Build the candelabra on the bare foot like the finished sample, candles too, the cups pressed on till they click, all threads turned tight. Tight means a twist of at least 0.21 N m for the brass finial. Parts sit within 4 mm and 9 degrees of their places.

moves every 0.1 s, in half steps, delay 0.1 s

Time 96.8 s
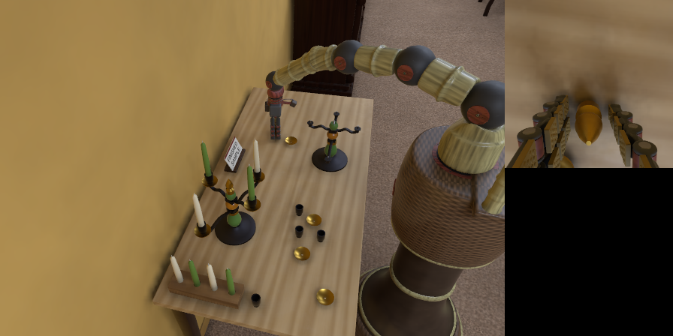C544 R505784607500600500507500600037e569656544

R502496497500500500462
hold
hold
hold
hold
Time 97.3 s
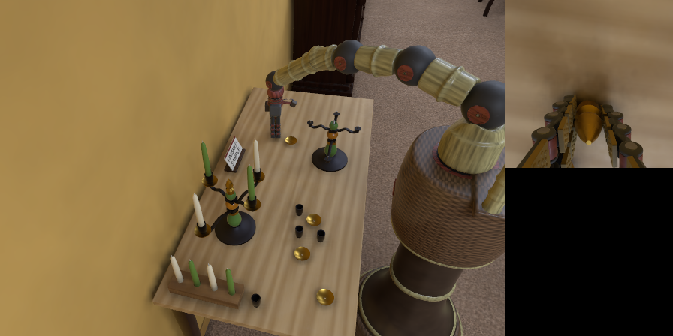C544 R505784607500600500507500600026e569657544

R502494497
hold
hold
R504482495
R506466492
R516438487
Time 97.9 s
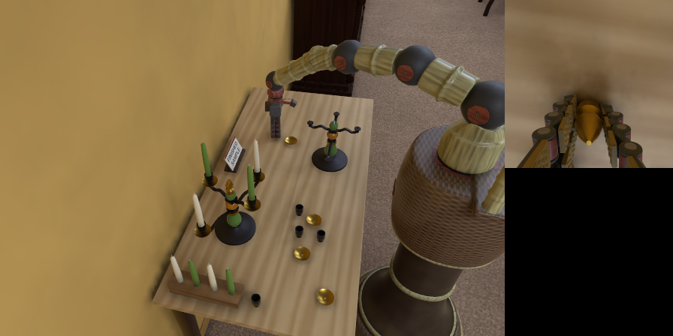C544 R505783606500600500507500600026e569653544

R530420475
R546406465
R557406453
R564408448
R566408448497500498500
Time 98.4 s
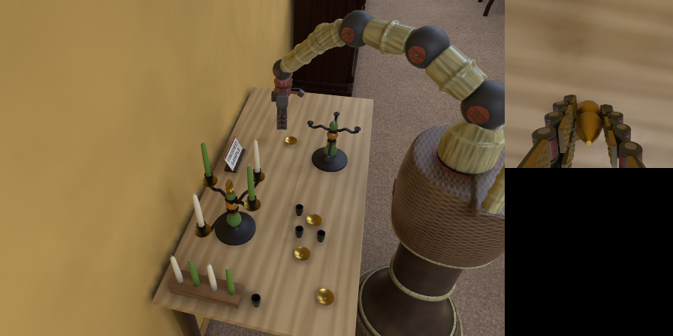C544 R517761597499600501507499600026e574622540

R566410448
R566410448
R568410446
R568410446498498499500
R570418443
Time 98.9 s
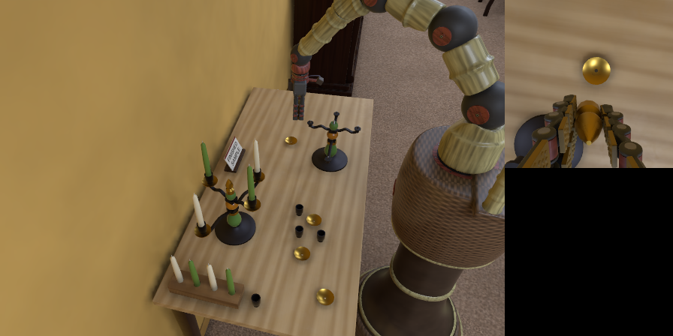C544 R533741586499600501507499600026e586594531

R575430440
R581448436
R581464436
R571478442
R557486453
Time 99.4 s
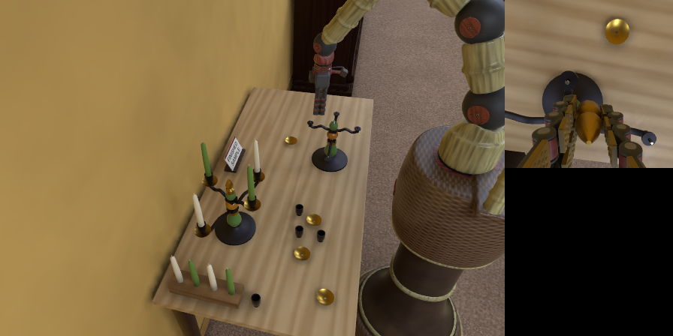C544 R553727571499600500506500600026e599576520

R538494468498498499500
R522496482
hold
R505496497
R502496497
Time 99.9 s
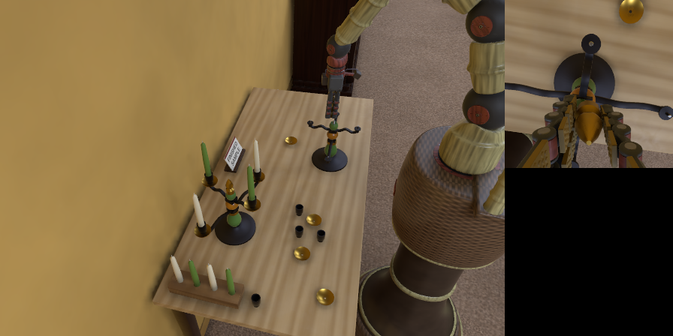C544 R560727566500600500505500600026e602574518

hold
hold
R507496491
R514498486
R518498484
R518500484
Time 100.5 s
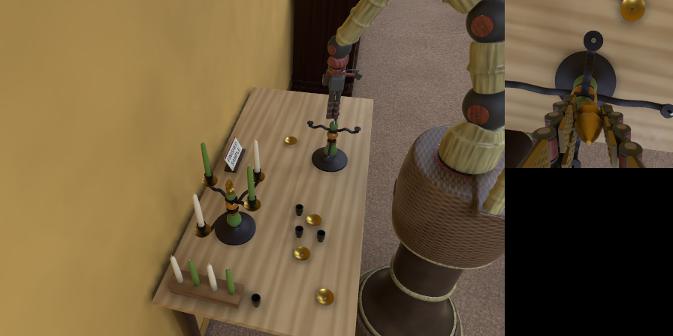C544 R562727564500600500505500600026e603573517

R511502489
R506504492
R504506495
R502508497
R502508497
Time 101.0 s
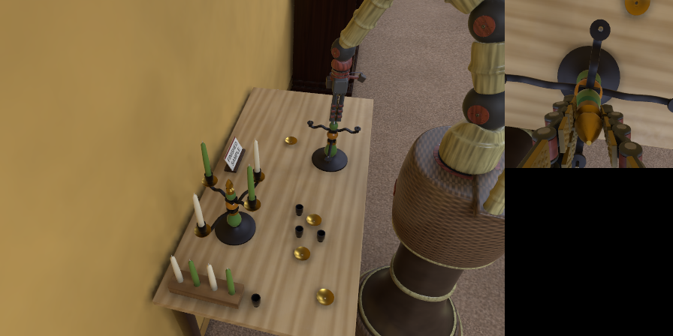C544 R564729563500600500505500600026e603574518

R502508497
R501508496
R502506497
R502502497
R502498497
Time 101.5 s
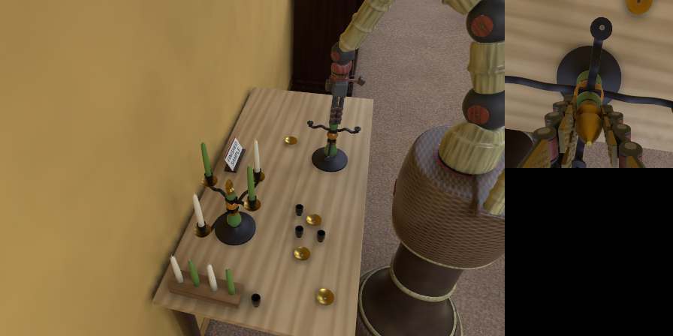C544 R563732563500600500505500600026e602575519

hold
hold
R502496497500542500500
R502496497500584500500
R502496497498606499500
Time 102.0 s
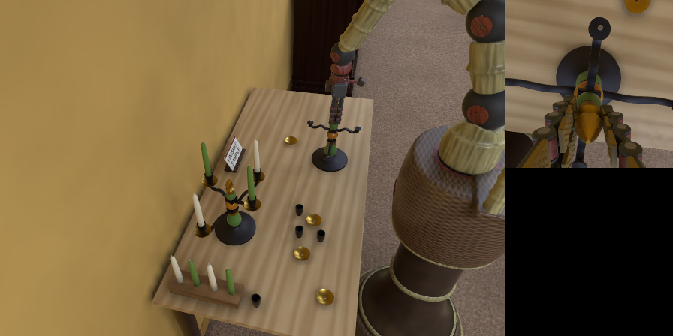C544 R563732563500600500533500595026e602575518

R502496497498606499500
R502496497500606500500
R502496497500606500500
R502496497500606500500
R502496497500606500500
